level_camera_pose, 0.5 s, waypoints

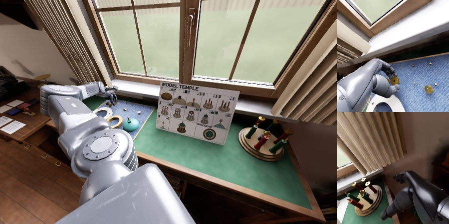R 606 383 115, -47 60 65, 83 4 56, 96, tips 15 -12 123, 21 106 124, 4 106 125, -13 107 122, -28 104 102. L -446 524 687, 0 100 0, 17 0 -99, 20, tips 15 -28 125, 25 -62 126, 6 -63 125, -10 -42 57, -22 -42 51. Base. Head 54 41. Camera 582, -3 68 73, 100 5 0
R651596279453560565583504556096t500500500i500500500m500500500r500500500l500500500 L389631422500600500517500401020t500500500i500500500m500500500r500500500l500500500 B500500500 E500500

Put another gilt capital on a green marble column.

R651596278453560565583504556096 L411617409500600500495500400005t502484496i498510497m500507497
